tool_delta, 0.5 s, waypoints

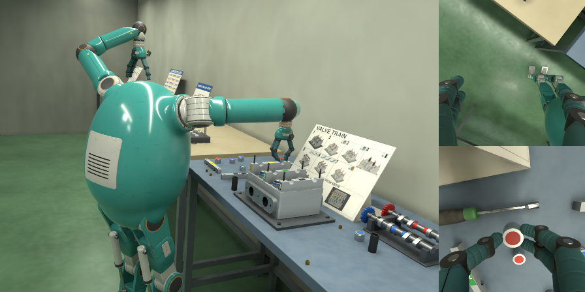R 326 453 1681, 0 100 0, -94 0 -33, 23, tips 0 -20 145, 12 19 146, -12 19 146. L -410 145 1960, 0 100 0, 81 0 -59, 126, tips 0 75 145, 12 -74 147, -12 -74 147. Base. Camera 1400, 2 24 97, 100 -7 0

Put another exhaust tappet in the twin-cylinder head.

R636562400499501496486t500504499i500496499m500496499 L499500500500500500500 B500500500
